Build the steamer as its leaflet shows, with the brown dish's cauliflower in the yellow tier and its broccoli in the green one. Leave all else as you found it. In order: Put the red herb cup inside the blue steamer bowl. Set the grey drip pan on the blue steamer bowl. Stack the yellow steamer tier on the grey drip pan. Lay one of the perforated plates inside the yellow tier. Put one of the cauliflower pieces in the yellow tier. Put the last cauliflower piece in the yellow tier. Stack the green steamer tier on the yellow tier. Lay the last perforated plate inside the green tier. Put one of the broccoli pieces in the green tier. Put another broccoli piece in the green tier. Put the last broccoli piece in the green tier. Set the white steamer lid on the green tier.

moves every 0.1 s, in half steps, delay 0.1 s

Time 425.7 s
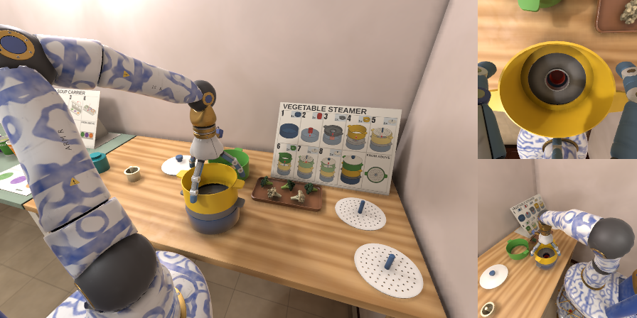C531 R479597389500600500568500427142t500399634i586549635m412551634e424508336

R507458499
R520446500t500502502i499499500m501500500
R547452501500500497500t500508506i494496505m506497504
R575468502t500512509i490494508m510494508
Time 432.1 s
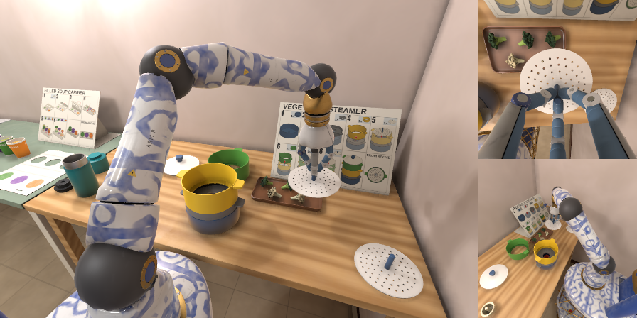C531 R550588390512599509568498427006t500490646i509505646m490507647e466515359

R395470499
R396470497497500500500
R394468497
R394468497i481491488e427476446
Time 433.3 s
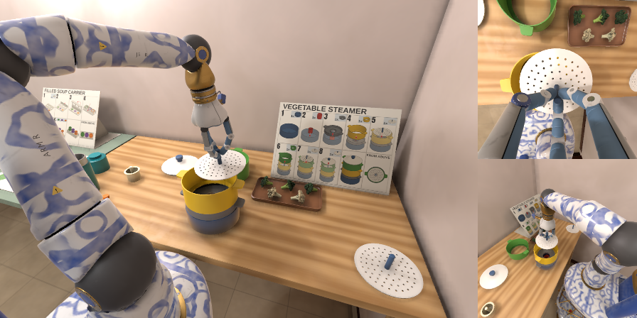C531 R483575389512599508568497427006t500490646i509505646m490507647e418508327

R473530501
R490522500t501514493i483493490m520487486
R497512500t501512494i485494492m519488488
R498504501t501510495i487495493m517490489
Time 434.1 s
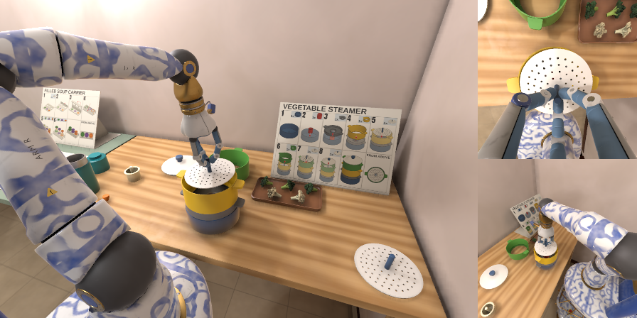C531 R479580389512599507568497427006t500490646i509506646m490508647e415509327

hold
R500502500497500502500
R500510500495500507500
R501528502493500508500
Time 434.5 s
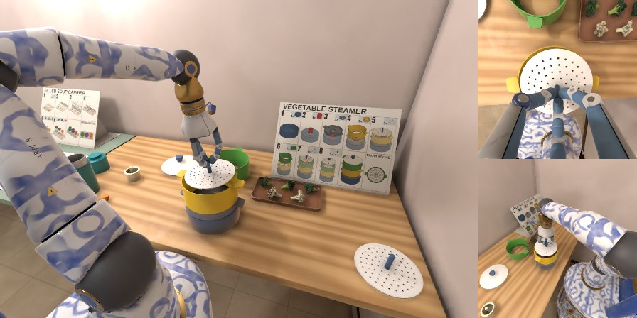C531 R479581389509599505568498427006t500490647i509506646m490508647e416509328

R501546502493500508500
R500556500497500505500t501511493i486495492m518489488
R502560499t501513492i484494491m520488486
R500552500500500500500t501515491i482492489m522486484
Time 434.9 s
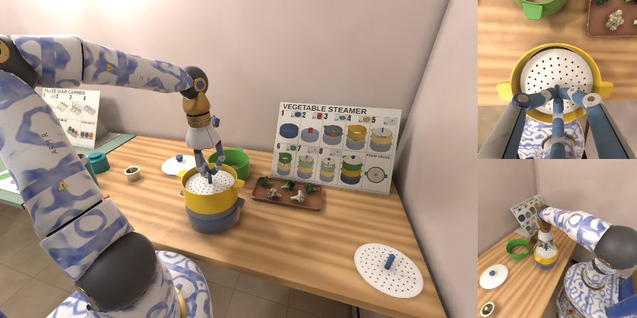C531 R479593389506600502568498427006t500490646i509506646m490508647e419509334

R500542500t501515492m523486484
R499528498t501515492
R502516499t501515492
R500508500t501513492i483493490m521487485
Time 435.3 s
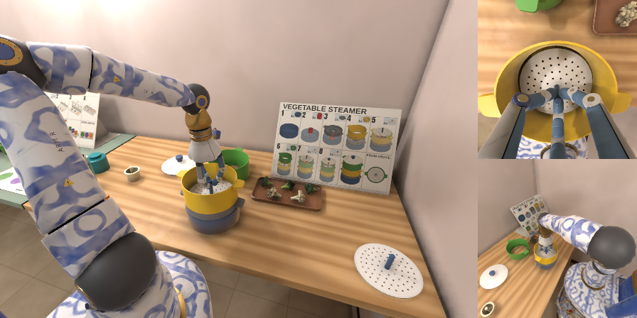C531 R479600389506600502568498427006t500490646i509506646m490508647e419510336

Rt501510495i487495493m517489489
Rt501511494i485494492m519488487
Rt501513493i483493490m521487485
Rt501512493i485494491m519488487
R500500500t500505498i493497497m508495496
Rt500499500i501500500m499500500
R500500500t500499500i501501500m499501500
Rt500498500i502501500m499501500
Rt500498500i502501500m499501500
Rt500495500i504502500m497502500
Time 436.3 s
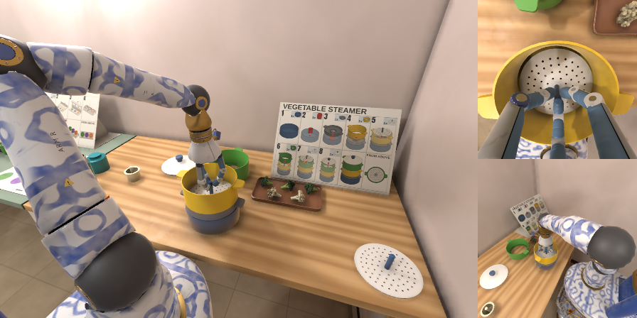C531 R479600389506600502568498427012t500488646i511507646m488509647e419510336

Rt500492500i507504500m493503499
Rt500493500i506503500m494502499
R500492500t500495500
R500482500i502501500m498500500
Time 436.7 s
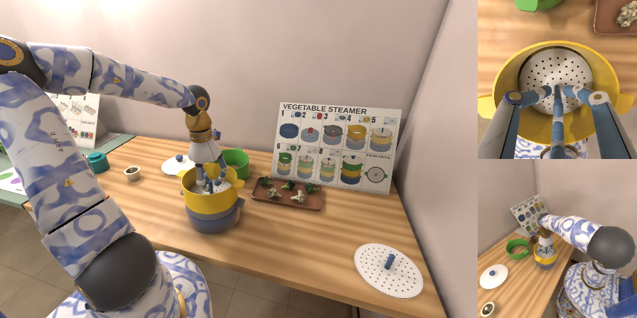C531 R479600389506600502568498427025t500480646i517511646m482512646e419510336

R500464500
R500444500t500499500i501500500
R508442504498496501500t500493500i506503500m494503500
R523452510498490501500t500488500i511506500m490505500
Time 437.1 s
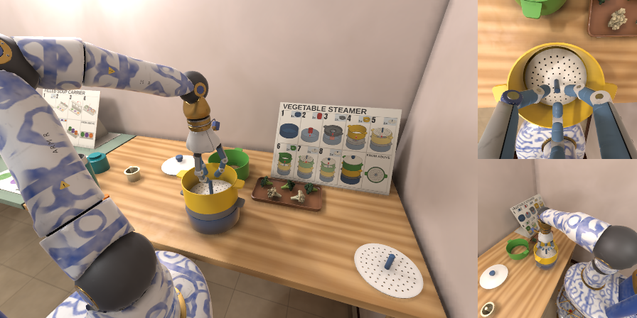C531 R480589389506600502569498428029t500477646i519511646m481512646e420509333

R547468521498486501500t500486500i513507500m487507500
R569486530498482501500
R585502537498478501500
R592510540500478503500m498501500
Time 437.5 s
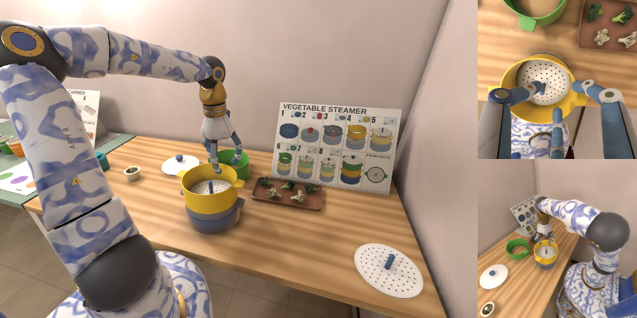C531 R494585395504600501578497438057t500464646i531518646m469518646e432507341

R593518541500478503500
R593524541500476503500e566534575
R592532540501476502500
R587542536501476502500
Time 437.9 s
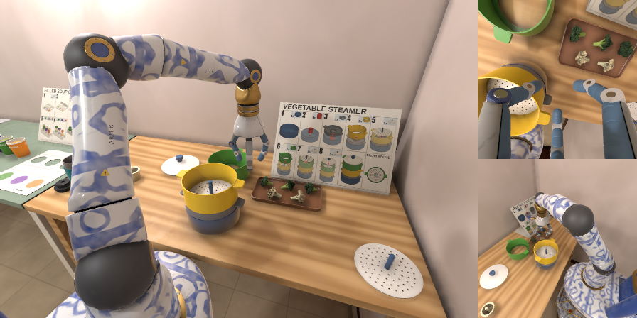C531 R514590404502600500588499452058t500463646i532518646m468519646e448514357

R577554534501478502500
R562566527501478502500
R543568519501480502500
R524562511502484499500
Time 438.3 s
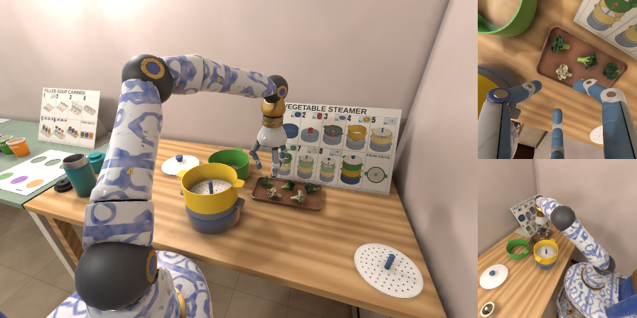C531 R528603410500600499595500468058t500463646i532518646m468519646e462523367

R511548504502490499500
R503530500500494500500
R500516500
hold
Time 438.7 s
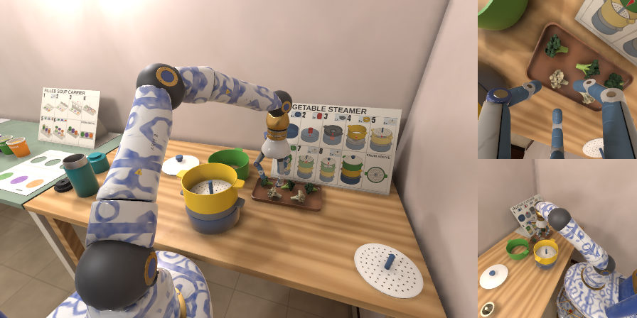C531 R530611411500600499596500473058t500463646i532518646m468519646e463526370

hold
hold
R500514503
R501530504e499516511
R501548504e501522517
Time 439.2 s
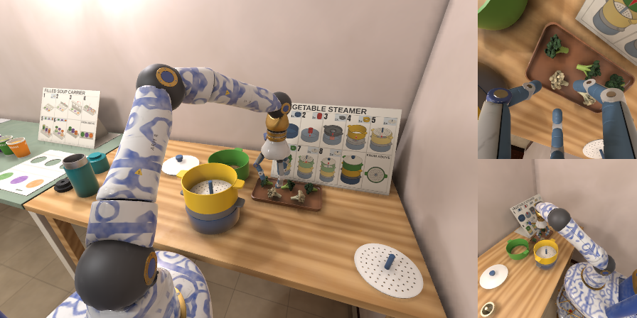C531 R529613411500600500596500473058t500463646i532518646m468519646e463528371

R500560503t500502500i498499500m502499500e504524518
R498550501t500508500i493496500m507496500e503518513
R500530500502498499500t500511500i490494500m510494500e501512507
R500512500t500511500i490494500m510494500
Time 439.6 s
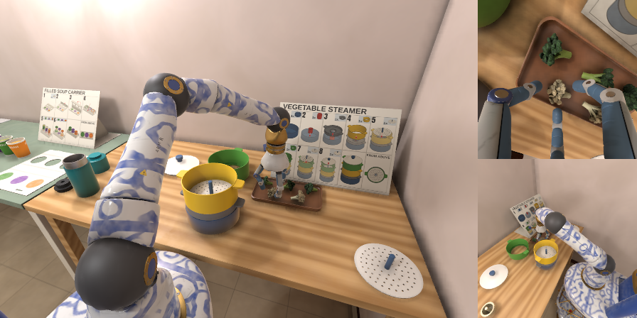C531 R529624412500600499596500473049t500468646i529516647m472517647e464532374

R500502500t500511500i490494500m510494500
Rt500511500i489494500
Rt500502499i497498498m503498498
Rt500504496i493496495m508495495
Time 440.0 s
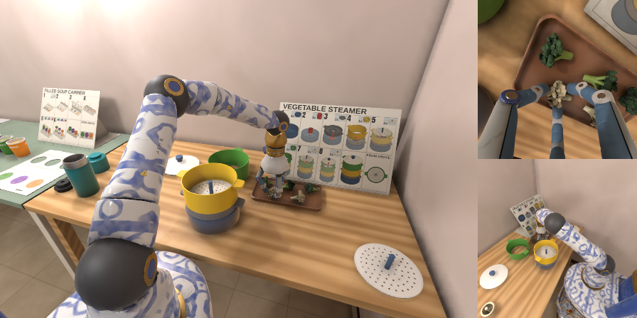C531 R529625412500600500597500474034t500476648i522513649m477513648e464532374

Rt500508495i489493493m512492493
Rt500506497i492496496m508495496
R500500500i493497497m507496497
hold
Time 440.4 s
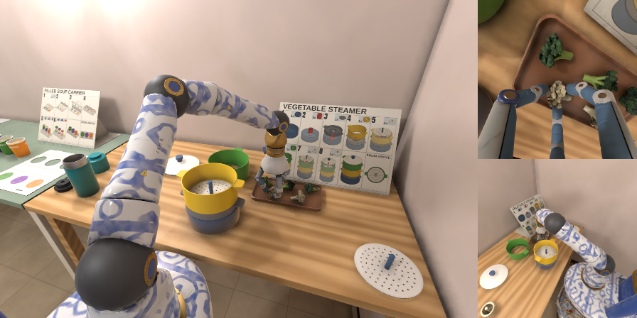C531 R529625412500600500597500474034t500475646i522512646m478513646e464532374

Rt500505498
hold
hold
R500488500
R500472500501500502500
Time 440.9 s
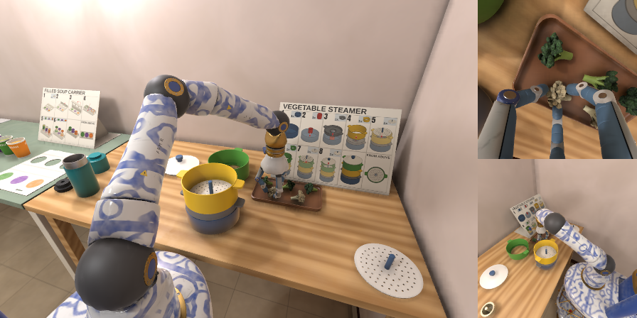C531 R529625412500600500597500474034t500475646i522512646m478513646e464532374

R499448498502500506500
R495428497502500509500
R485412494503500513500
R471404489504500518500t500507498i492495497m509494496
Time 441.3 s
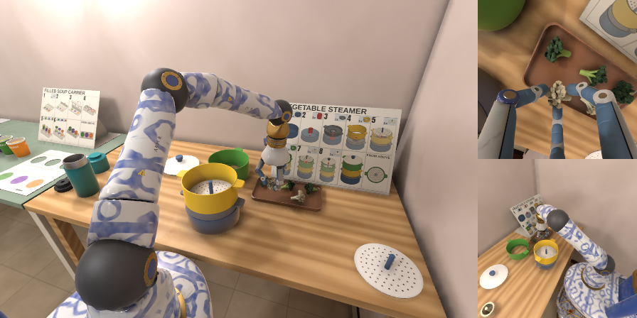C531 R528612411496600502596505474034t500475646i522512646m478513646e465525368

R456410483505500519500i491494497m510494496e493456462
R441418477506500521500t500508497i490494496m511494495e482454458
R428430473504500522500
R420442469503500520500
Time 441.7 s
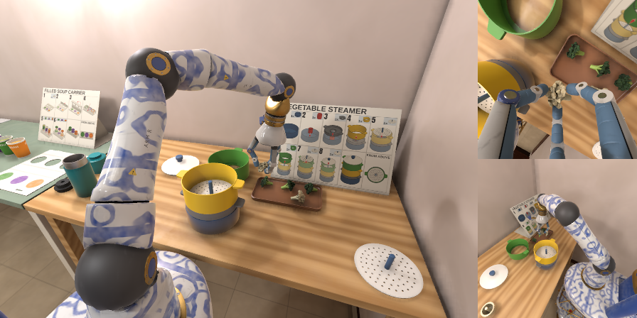C531 R517593407482598506595519474034t500475646i522512646m478513646e461514358

R410452466503498520500m510493496
R406460464503498520500
R406468464503500520500
R406472464503500520500
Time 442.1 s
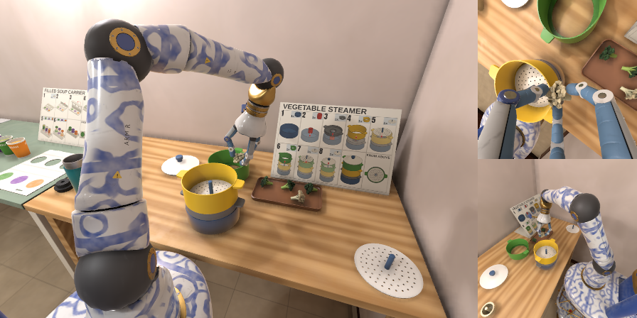C531 R497583400468594510591533476034t500476646i522512646m478513646e455504342

R406476464503500520500
R412484465503498520500
R427502471502498516500
R447516481501500512500
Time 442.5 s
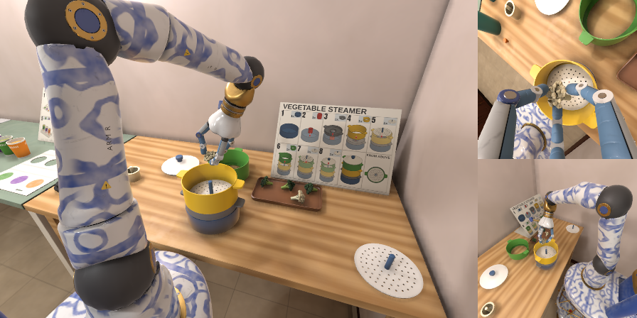C531 R478579393455589513586546477034t500476646i522512646m478513646e456497325

R469520489502500509500
R489516496502500506500
R499510498
hold
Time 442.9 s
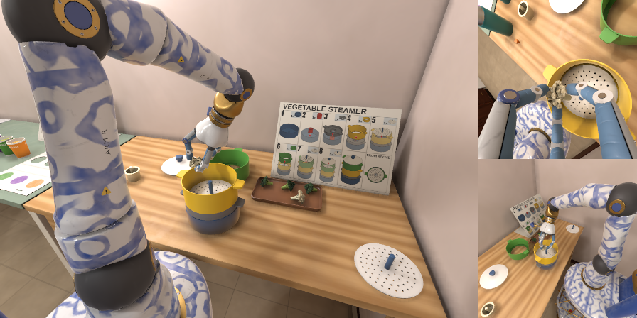C531 R472583391451586514583551478034t500476646i522512646m478513646e456497324

hold
R500500500
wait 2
R500512500
R500526500
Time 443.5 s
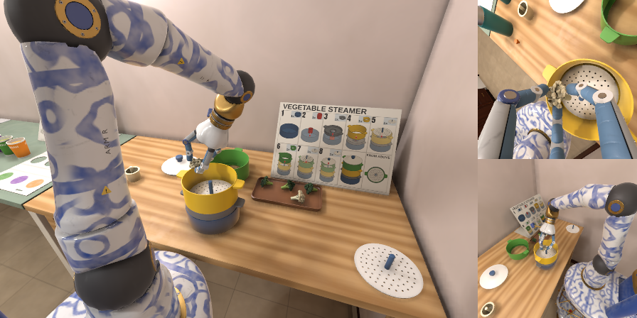C531 R472583391451586514583551478034t500476646i522512646m478513646e456497325

R498544501
R500558500e483516549
R501560502e484518551
R500552500
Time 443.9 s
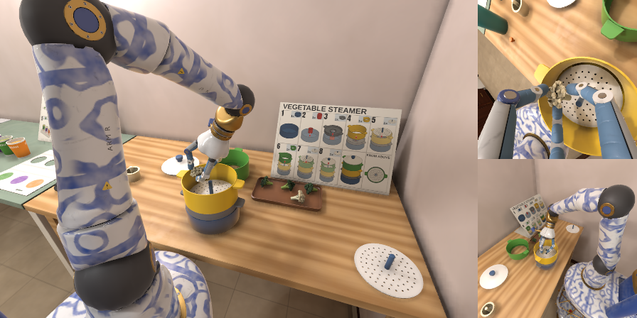C531 R472594391450586514583552478034t500476646i522512646m478513646e453500334

R502534499500500500500
R500520500
R500510500
hold
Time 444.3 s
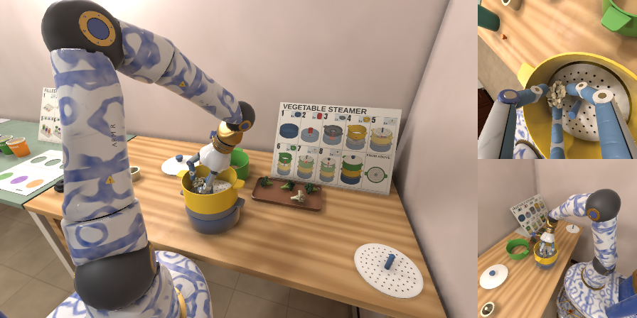C531 R472601391450586513583552478034t500476646i522512646m478513646e453502338

hold
hold
R500498500t500504499i495497498m505496498
R500496500t500501500i499500500m501500500
Rt500499500i501500500m499500500
